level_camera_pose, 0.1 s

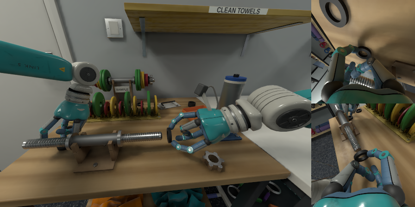R 51 192 225, -84 49 22, 54 71 46, 2, tips 0 23 85, 21 0 122, 0 38 123, -21 0 122. L -275 234 246, -28 89 -36, 54 45 71, 2, tips 0 -23 85, 23 0 123, 0 -38 123, -20 0 122. Base. Head -14 24. Camera 253, 0 40 91, 100 0 0
R513548306416549522554571546002t500500500i500500500m500500500r500500500 L431559312472589464554545571002t500500500i500500500m500500500r500500500 B500500500 E500500

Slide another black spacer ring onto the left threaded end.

Ri488500495r511500495 L431554313473589464555545570002t500500499i491500497r509500496
